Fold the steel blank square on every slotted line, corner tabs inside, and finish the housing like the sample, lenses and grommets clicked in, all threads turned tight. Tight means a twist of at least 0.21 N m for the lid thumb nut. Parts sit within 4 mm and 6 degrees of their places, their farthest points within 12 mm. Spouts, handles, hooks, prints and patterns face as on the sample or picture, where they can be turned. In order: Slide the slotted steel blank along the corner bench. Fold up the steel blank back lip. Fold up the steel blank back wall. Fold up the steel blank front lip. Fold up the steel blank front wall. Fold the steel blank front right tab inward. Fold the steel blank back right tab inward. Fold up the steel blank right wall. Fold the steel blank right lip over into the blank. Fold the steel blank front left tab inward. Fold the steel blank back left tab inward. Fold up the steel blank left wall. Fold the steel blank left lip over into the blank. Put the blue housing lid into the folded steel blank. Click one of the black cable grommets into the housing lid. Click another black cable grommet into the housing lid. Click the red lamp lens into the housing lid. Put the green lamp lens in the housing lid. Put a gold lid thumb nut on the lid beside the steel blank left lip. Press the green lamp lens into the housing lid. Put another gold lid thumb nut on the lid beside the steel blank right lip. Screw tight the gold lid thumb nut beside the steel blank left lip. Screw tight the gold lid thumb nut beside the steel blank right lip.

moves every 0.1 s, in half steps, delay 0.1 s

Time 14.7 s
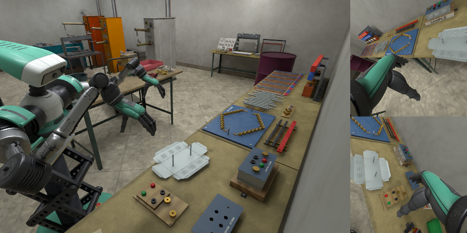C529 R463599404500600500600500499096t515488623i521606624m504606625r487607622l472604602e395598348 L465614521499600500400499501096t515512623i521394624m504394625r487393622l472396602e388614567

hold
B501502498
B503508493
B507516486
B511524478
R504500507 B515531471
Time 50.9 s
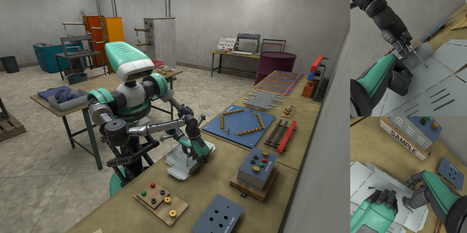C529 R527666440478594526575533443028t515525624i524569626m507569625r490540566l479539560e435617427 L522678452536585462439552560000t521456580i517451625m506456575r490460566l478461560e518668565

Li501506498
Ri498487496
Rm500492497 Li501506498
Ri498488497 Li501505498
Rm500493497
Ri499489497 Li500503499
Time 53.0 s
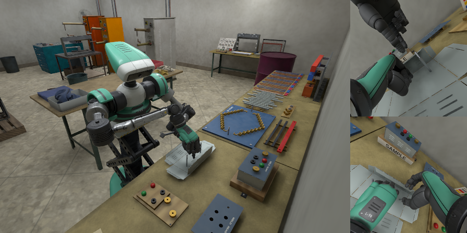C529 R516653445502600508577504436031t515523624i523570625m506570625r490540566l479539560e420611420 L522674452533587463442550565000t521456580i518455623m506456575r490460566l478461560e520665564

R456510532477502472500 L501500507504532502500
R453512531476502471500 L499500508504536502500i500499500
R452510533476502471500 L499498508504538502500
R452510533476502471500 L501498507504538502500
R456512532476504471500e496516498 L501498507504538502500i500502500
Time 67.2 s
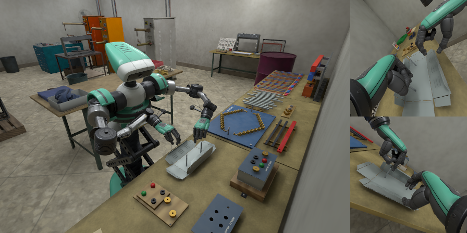C529 R497662468541587471564450441032t515523624i524571625m506570625r490541566l479539560e422624421 L525661469481594472545534583000t521456580i518452625m506456575r490460566l478461560e537630585

R496534501486502480500 L485514473501540502500
R498548501e511522509 L485518473501538502500
R500536500499500498500e507512505 L487532475500532500500
L489546481500526500500
R498502501500500500500 L493558488500516500500
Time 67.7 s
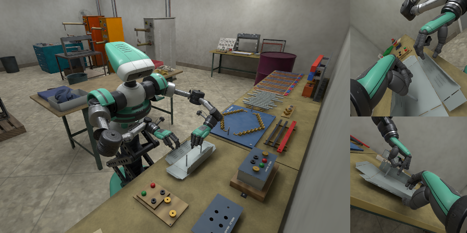C529 R497670468550579464557439445032t515523624i524571625m506570625r490541566l479539560e425628423 L521667462472594480569534563000t521456580i518452625m506456575r490460566l478461560e538636568

L496552495e494514487
L497534500
L500512500
hold
hold
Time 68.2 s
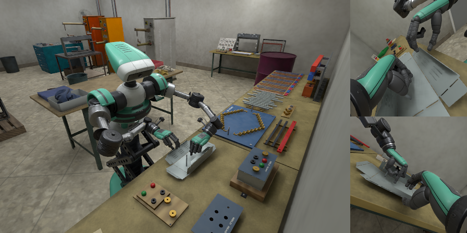C529 R497670468550579464557439445032t515523624i524571625m506570625r490541566l479539560e425628423 L520676461471594481572535560000t521456580i518452625m506456575r490460566l478461560e536639564

hold
hold
R500498500
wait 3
R501516502 L498508501
R503528500500502500500 L497518503502502499500
R509526495 L497522503
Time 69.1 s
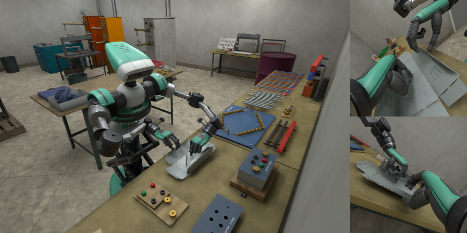C529 R497672468550579464557439445032t515523624i524571625m506570625r490541566l479539560e426628423 L520677461471594481572534560000t521456580i518452625m506456575r490460566l478461560e536640564

R515514487500502500500 L498520501500502500500
R517502483 L498528501
R517494483 L498534501i499500500
R514488483 L498536501
R513484484e495484494
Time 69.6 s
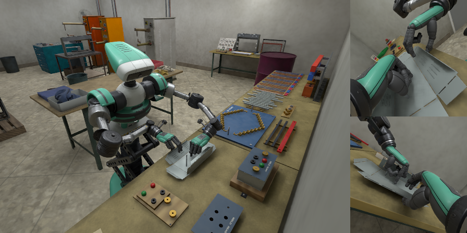C529 R501673466550579463556439444033t515522624i524571625m506570625r490541566l479539560e425630424 L520678462470593480573536559000t521456580i517452625m506456575r490460566l478461560e536641563

R514482483501500502500e495480494
R517480483503500503500t500507499
R519478482505500503500t500512499
R520474481504500502500t500518499
R522476479504500502500t501521498
